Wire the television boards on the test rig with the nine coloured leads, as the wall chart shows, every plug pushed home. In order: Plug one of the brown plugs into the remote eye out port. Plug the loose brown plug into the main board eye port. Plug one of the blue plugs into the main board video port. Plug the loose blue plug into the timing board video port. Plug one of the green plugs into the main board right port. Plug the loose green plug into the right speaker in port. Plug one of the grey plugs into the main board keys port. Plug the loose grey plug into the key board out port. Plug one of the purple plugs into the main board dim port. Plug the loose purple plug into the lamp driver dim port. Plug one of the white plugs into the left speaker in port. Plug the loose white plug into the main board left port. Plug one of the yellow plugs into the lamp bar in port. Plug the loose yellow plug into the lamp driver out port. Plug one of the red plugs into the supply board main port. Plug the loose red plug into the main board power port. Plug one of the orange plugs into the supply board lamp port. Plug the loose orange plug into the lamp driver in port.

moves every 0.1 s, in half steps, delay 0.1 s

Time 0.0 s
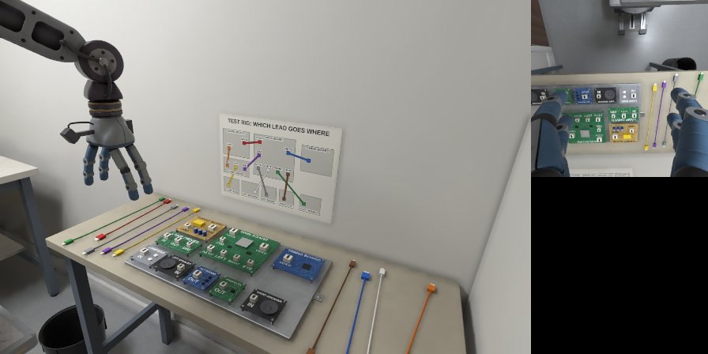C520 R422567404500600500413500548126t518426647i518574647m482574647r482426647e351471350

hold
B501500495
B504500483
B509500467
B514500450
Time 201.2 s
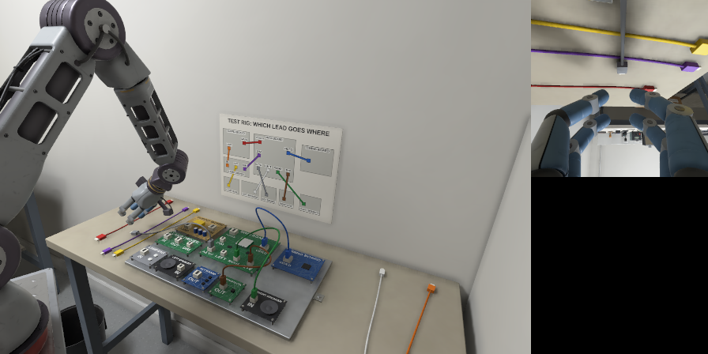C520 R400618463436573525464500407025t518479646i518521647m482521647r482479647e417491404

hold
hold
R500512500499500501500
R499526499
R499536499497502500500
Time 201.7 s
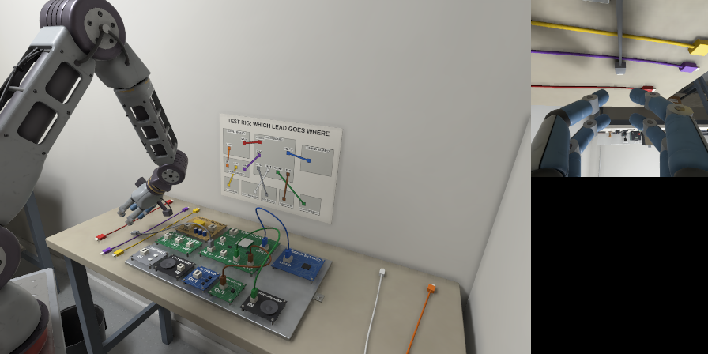C520 R400619463436573524464500407025t518479646i518521647m482521647r482479647e417491405

R496538498
R497540500
R499538499
R500528500
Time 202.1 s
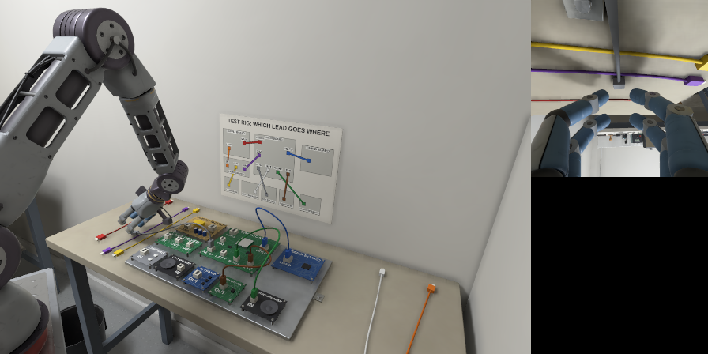C520 R399626463436573524463499407025t518479646i518521647m482521647r482479647e419496410

R500518500
R500508500
hold
Rt501499501
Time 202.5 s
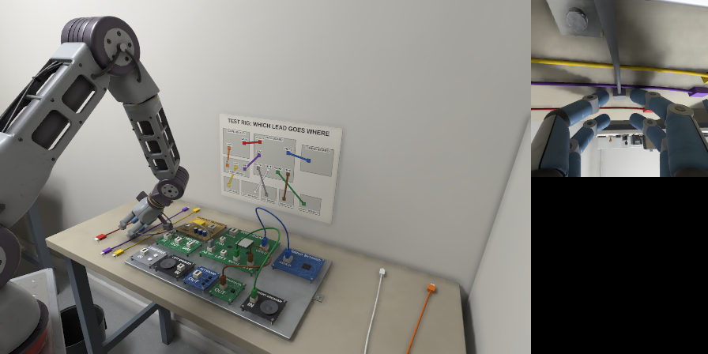C520 R399630463436573524463499407025t518480646i518521646m482521647r482479647e420498412

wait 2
R500504500t501502501i500497501m500496500r500504500
R500502500t501505501i500494501m500493500r500508500
Rt500509500i500490500m500493500r500506500
R499502499t500506500i500494500m500494500r500506500
Rt500506500i500493500m500494500r500505500
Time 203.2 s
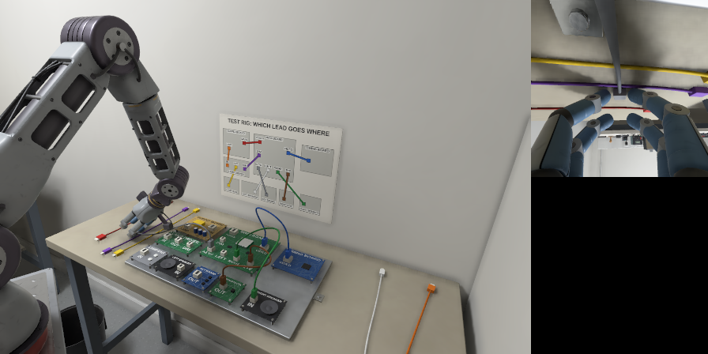C520 R400630463437573524463499407018t518484647i518517647m482516647r482485647e420498411

Rt501507497i500489496m500491496r500510496
Rt501519490i500473486m500475486r500525486
Rt501527483i500462475m500467477r500534477
Rt500523487i500467480m500476485r500524485
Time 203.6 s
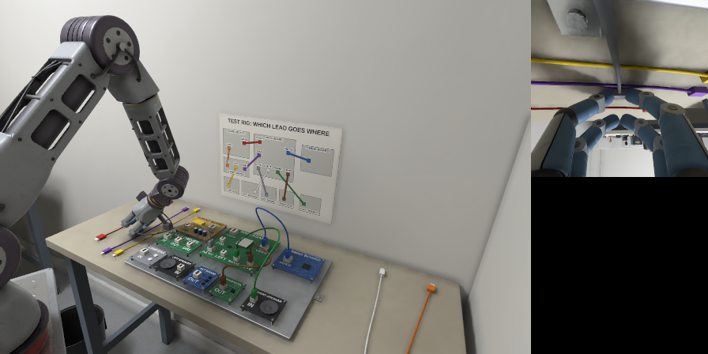C520 R399630463437573524463499407011t518487647i518514647m482506644r482494644e420498411

Rt500525487i500464479m500474484r500526484
Rt500527484i500460474m500470480r500530480
Rt500528484i500459473m500469479r500531479
hold
Rm500470480
hold
Ri500460474
hold
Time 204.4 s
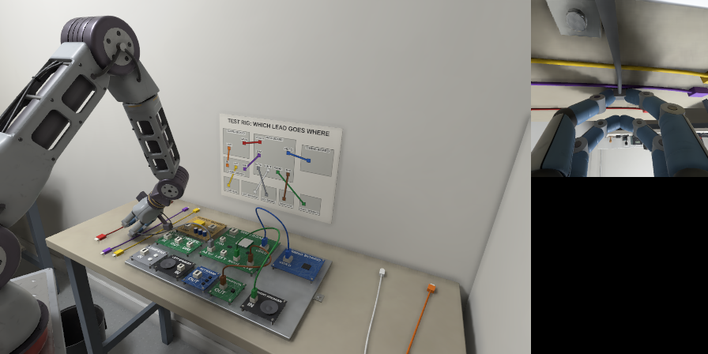C520 R399630463436573524463499407009t518489646i518513646m482505643r482496643e420498411

Rt500534478i500453464m500463471r500537470
R499502501t500535476i500451461m500461468r500539468
Ri500451460r500539467
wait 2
Rm500497499r500503499
Rm500516504r500485504
hold
Rm500516503r500485503
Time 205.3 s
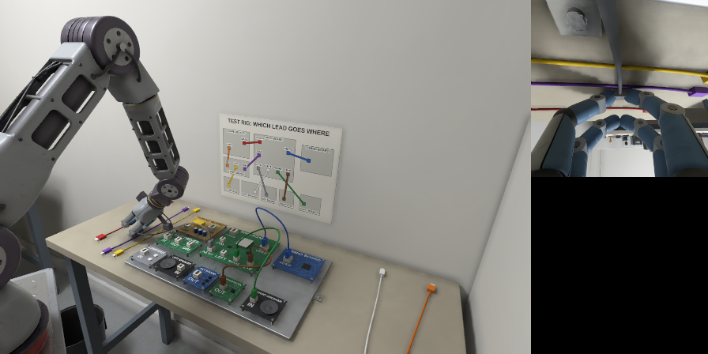C520 R399630463437573524463499407009t518489645i518513646m482510644r482490644e420498412

Rm500511501r500488501
hold
Rm500503500r500496500
hold
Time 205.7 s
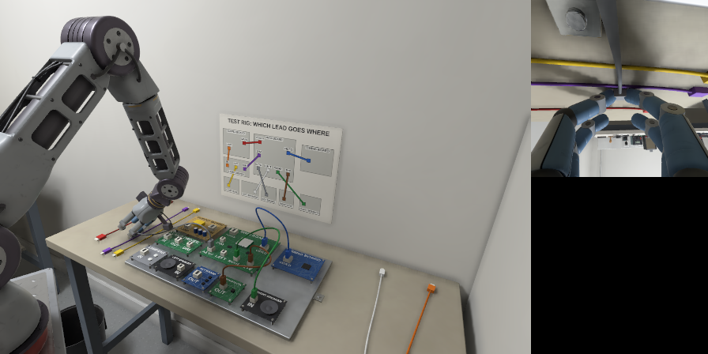C520 R399630463437573524463499407009t518489645i518513646m482524646r482476646e420498412

hold
R503484494503504497500
R509464486506506492500
R517434477513508485500
R525416468516510479500
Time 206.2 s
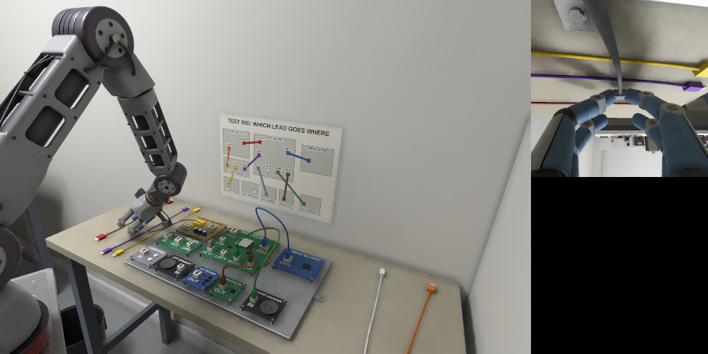C520 R401625461440575528461503408009t518489645i518513646m482524646r482476646e419495408

R536394456524516470500
R549386447528522463500
R562384440532526455500
R573390444530528450500
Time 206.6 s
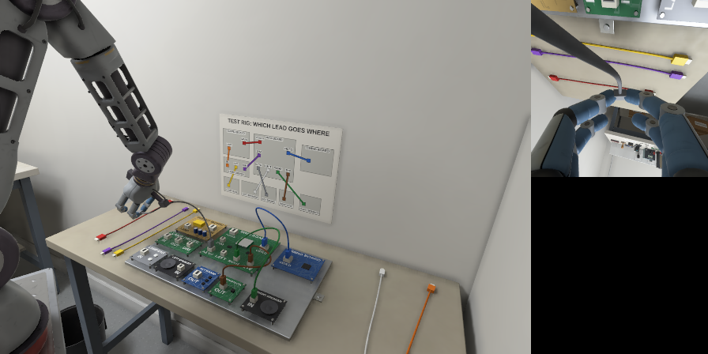C520 R410604453461579548453528416009t518489645i518513646m482524646r482476646e408477383

R588382460531530445500
R603370476531530442500
R606364476526530440500
R602370466518532443500
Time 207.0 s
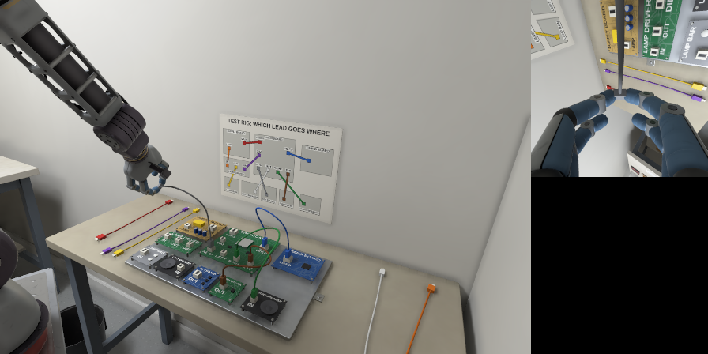C520 R429579446503573568455562436009t518489645i518513646m482524646r482476646e390467351

R597388449506536445500
R592410440498538448500
R575444442490534457500
R556472451484530468500
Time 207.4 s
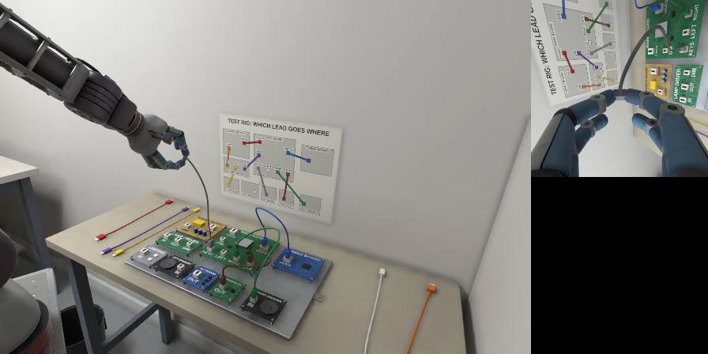C520 R449558435544562565467579448009t518489645i518513646m482524646r482476646e375469330

R547488457480526475500
R545518448467528479500
R545560431448532485500
R532614419431530499500
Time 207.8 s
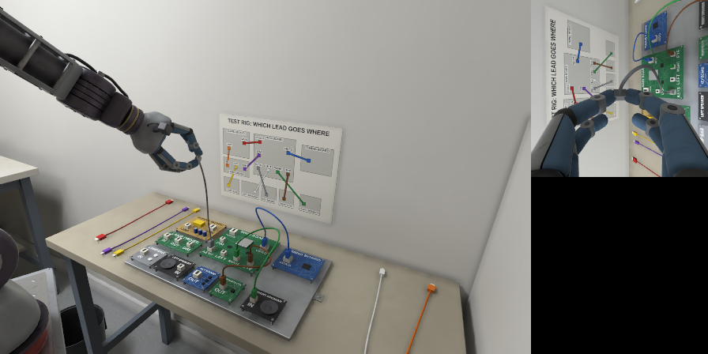C520 R459558424565562544470574440009t518489645i518513646m482524646r482476646e374469328

R516654417419526512500
R503670435424516521500
R496666457435510524500
R495646480451504523500
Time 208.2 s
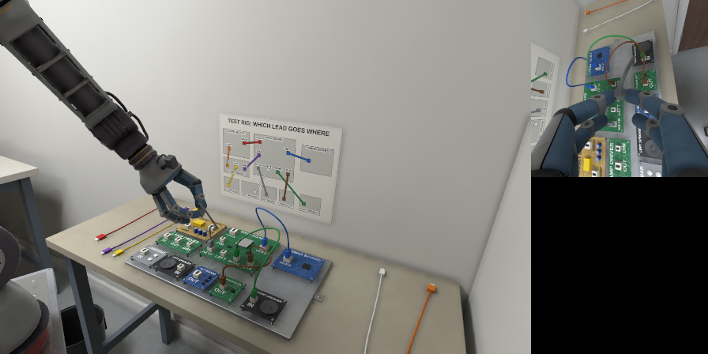C520 R462588408563578498455534417009t518489645i518513646m482524646r482476646e389467351

R497628497461502520500
R501602504473500514500
R503582506480500510500
R501556504487500509500
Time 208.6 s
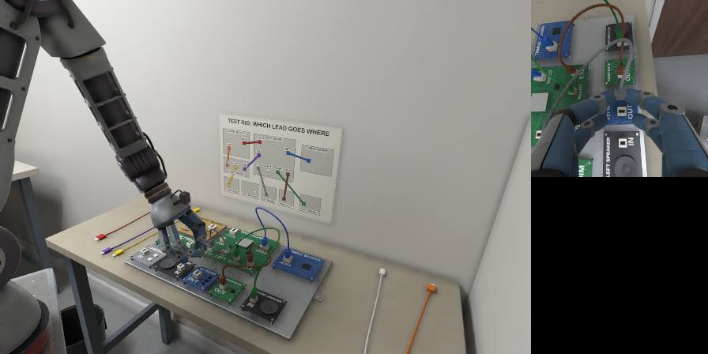C520 R462613406553582477452506413009t518489645i518513646m482524646r482476646e406476381

R500536503491500505500
R501518501
hold
hold
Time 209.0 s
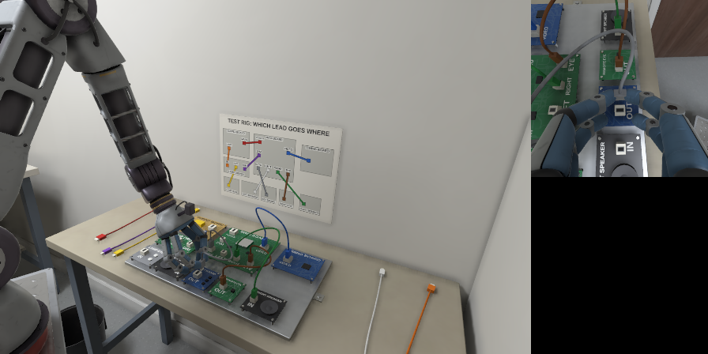C520 R462620407550582472451500413009t518489645i518513646m482524646r482476646e411481391

hold
R494502503500500503500
R490504507498502504500
R488506508497502506500
R488506508498502507500
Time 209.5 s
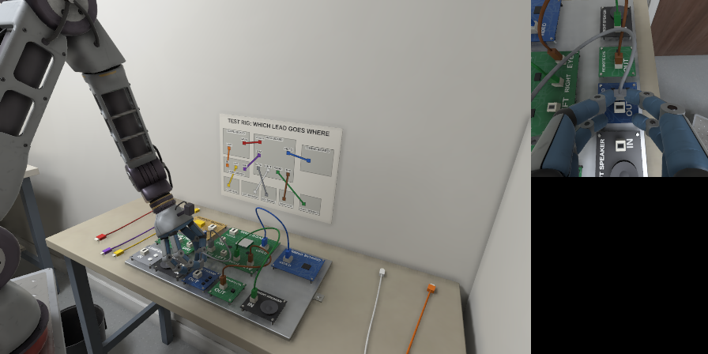C520 R461620407549582471451499413009t518489645i518513646m482524646r482476646e411481392

R490504507
R493504507498500504500
R496506504
R497508503
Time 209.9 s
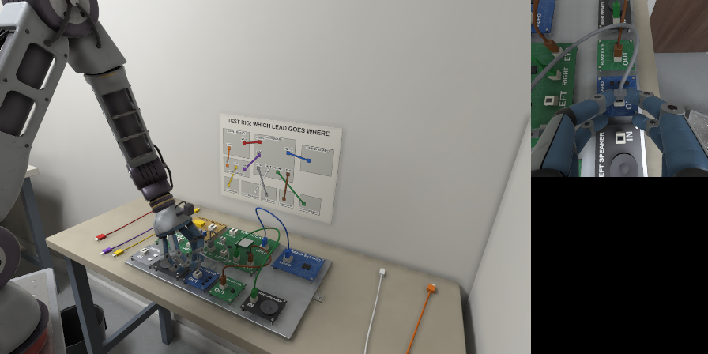C520 R459621409546584470451496413009t518489645i518513646m482524646r482476646e411482393

R500508500
R500508500501502501500
R500508500504502507500
R499506499507500510500
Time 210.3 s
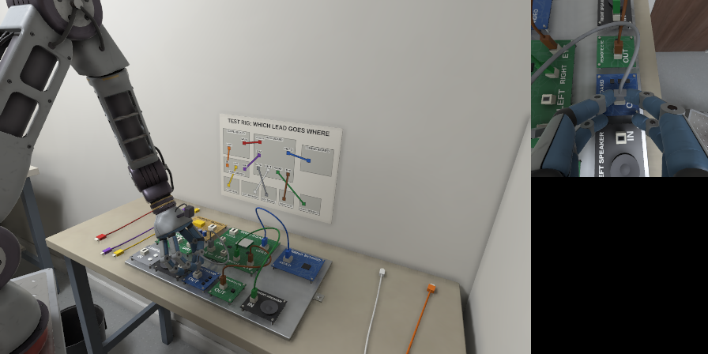C520 R459623409545584470450496413009t518489645i518513646m482524646r482476646e412483394

R499506499508500514500
R497506500508500514500
R499508501509502516500
R499510501509502516500
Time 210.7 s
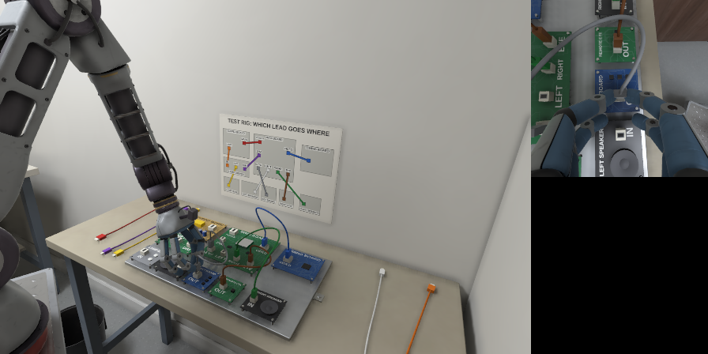C520 R458623409537589474450496413009t519489645i518514646m482524646r482476646e413482391

R499512501509502516500
R497514500509500516500
R500512500507500513500
R501514499505500509500
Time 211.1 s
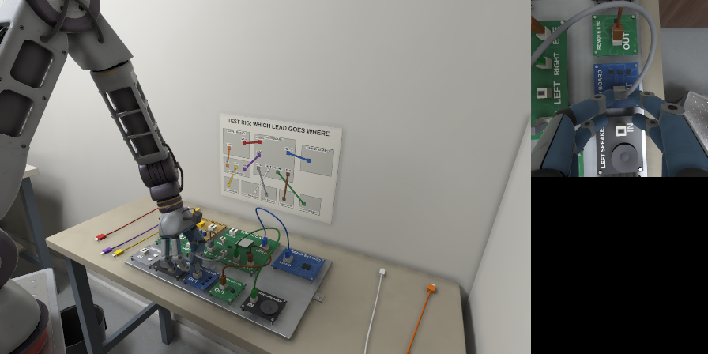C520 R458624409528594479450496413008t519490645i518514646m482524646r482476646e415481388

R501516499
R500520497
R500522497501500504500
R500522497
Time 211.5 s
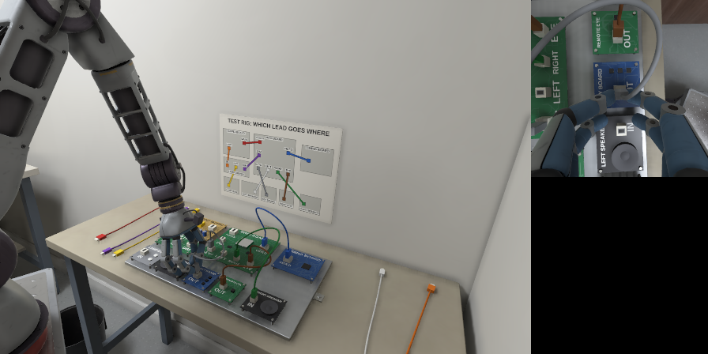C520 R458625409527594480450496413008t519490644i518515646m482524646r482476646e416481387

hold
R500518497
R500510497r500499501
R500500497
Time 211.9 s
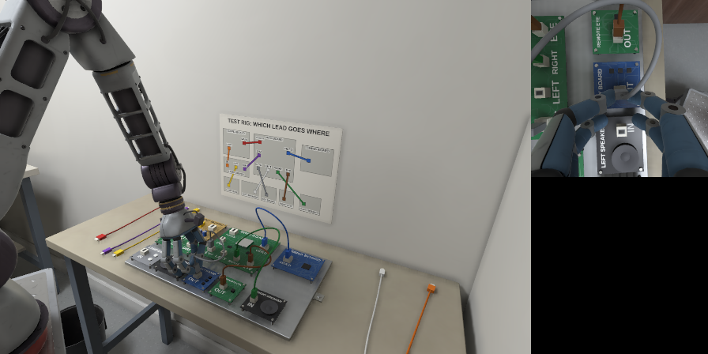C520 R458625409527594480450496413008t519490644i518515646m482524646r482476646e416481388

R500500497
hold
hold
R503500497505502512500
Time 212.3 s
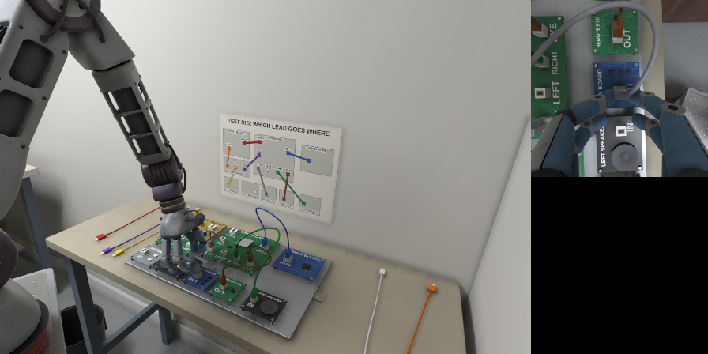C520 R458625409526595481450496413008t519490644i518514646m482524646r482475647e416480387

R506500497512502519500
R506504497511502517500
R501510499
R500514500
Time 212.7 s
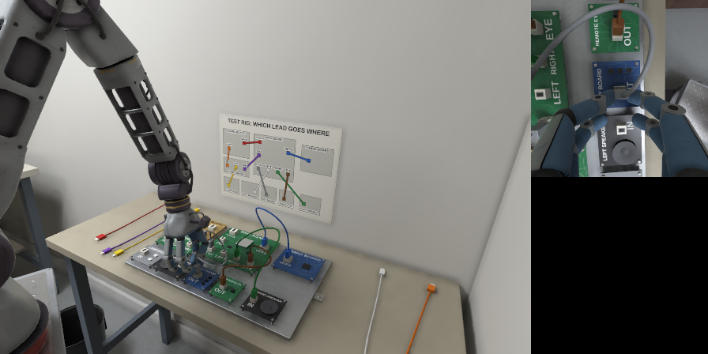C520 R458624409517598486450496414008t519490644i518515646m482524646r482475647e418480383

R500516500
R501516499
R501518499
hold
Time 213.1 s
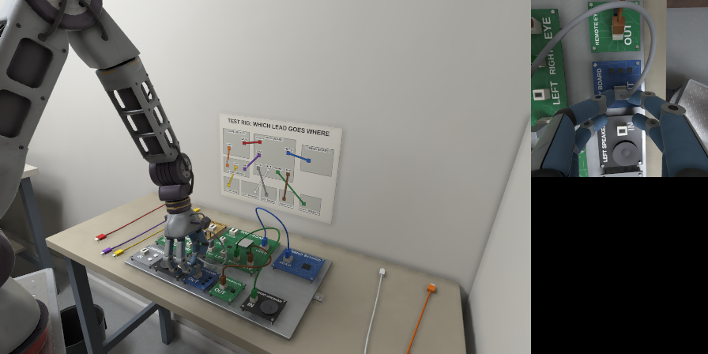C520 R458625409517597485450496414008t519490644i518515646m482524646r482475647e419480384

R500516497
R500510497
R500504497
hold
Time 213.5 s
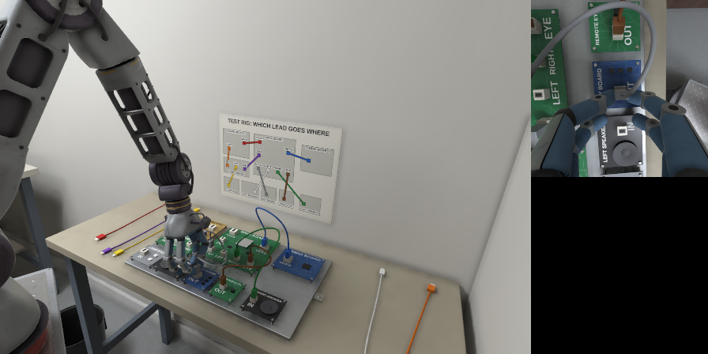C520 R458625409517597485450495414008t519491644i518515646m482524646r482475647e418480384

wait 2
Rt500526484i500458473
Rt500509496i500484494
Rt500499500i500499500
Ri500501500m500501500r500499500
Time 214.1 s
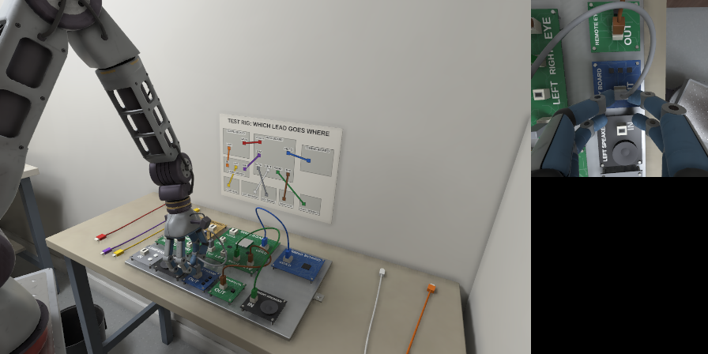C520 R458625409517598485450495414010t519489644i518515646m482524646r482475647e418480384

Rm500502500r500498500
Rt500500499
R497498500i500500499
R491484505m500499500
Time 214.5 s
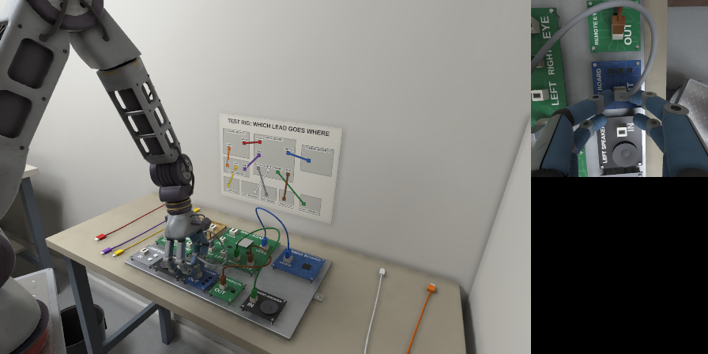C520 R459625409516598486450496414014t519487644i518517647m482526646r482474647e419480384

R483464511t500501500
R472440520m500498500r500501500
R465418527501502501500t500499501i500501501m500498500r500502500
R455394536507512505500t500494502i500504501m500497500r500503500
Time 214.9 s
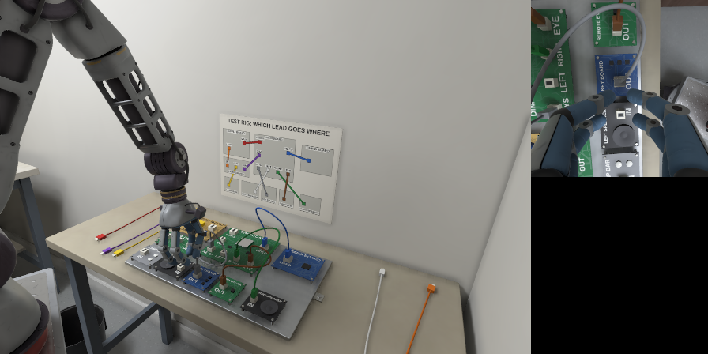C520 R454617412516598486450496414013t519488644i518517646m482525646r482474647e413477380

R453376543517522504500t500493502m500497500r500504500
R457366553538528500500t500494501m500497500r500504499
R466372564557530497500t500496501
R474412590568538500500r500502500
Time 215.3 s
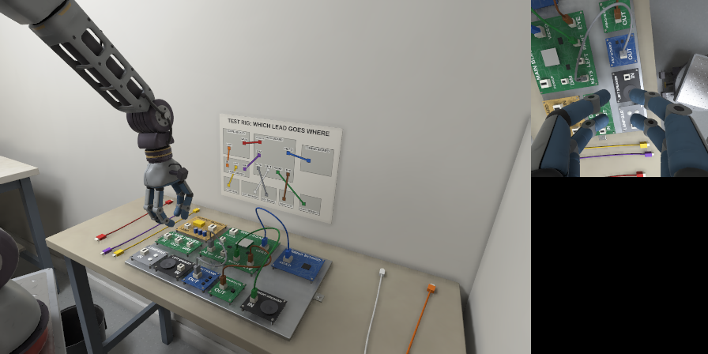C520 R445592422514599502438510422024t519481646i518521647m482522646r482478647e398470363

R478462621572548504500r500501500
R482506639565554511500
R480528641556554514500
R481542642549554518500
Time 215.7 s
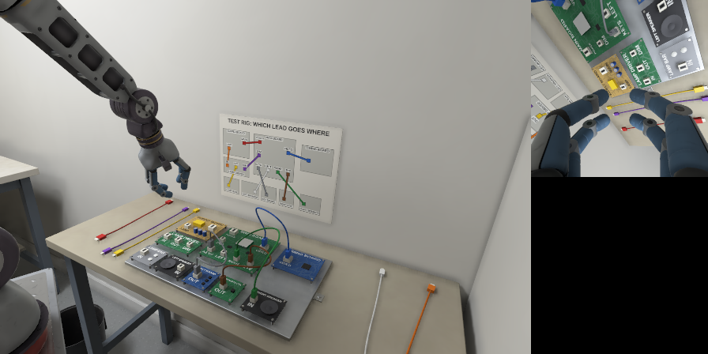C520 R441584446518590540416535458025t519479647i518521647m482521646r482479647e392468355

R480542638546554517500
R482540625545548519500
R480536611542542519500
R479536610542540522500
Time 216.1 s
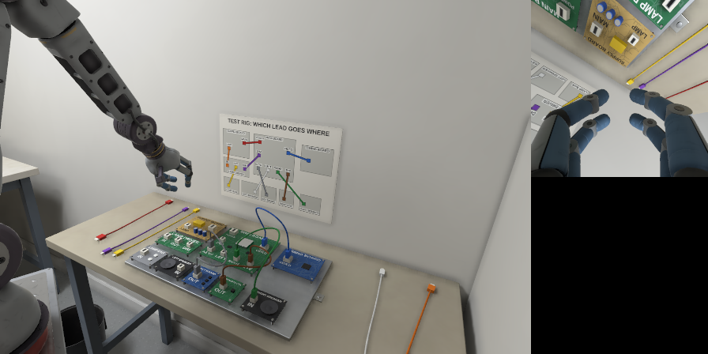C520 R437592473525577558405530500025t519479647i518521647m482521646r482479647e398472374

R478544615543542523500
R481558612542542522500
R483572603536538518500
R487580583526532514500
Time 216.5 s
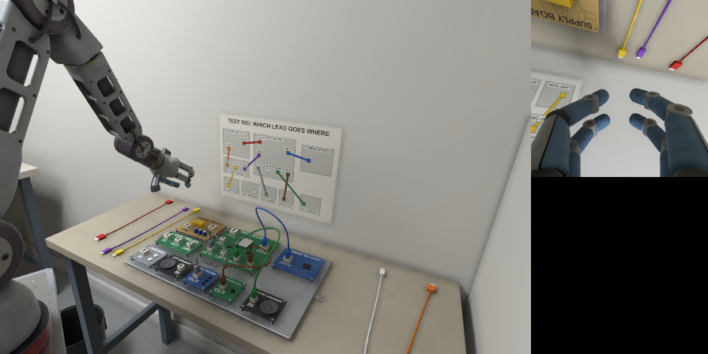C520 R433600495532564570406511533025t519479647i518521647m482521646r482479647e399481395

R489582559517524509500
R493570537511518506500
R496552522507512502500
R495530513504506502500
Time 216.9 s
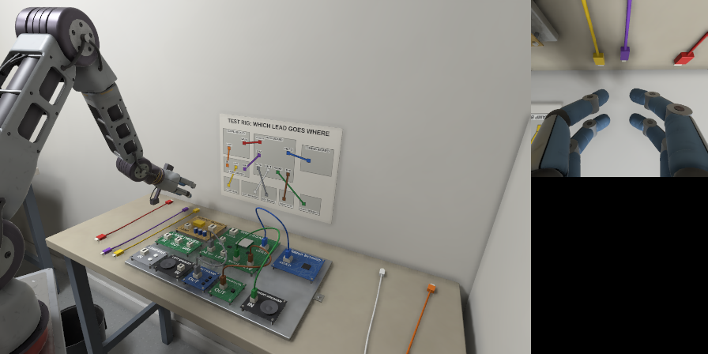C520 R432615506540558571413500549025t519479647i518521647m482521646r482479647e398494415

R497514506
R500504500500500500500
hold
hold
R500512500t500501500i500499500m500499500r500502500
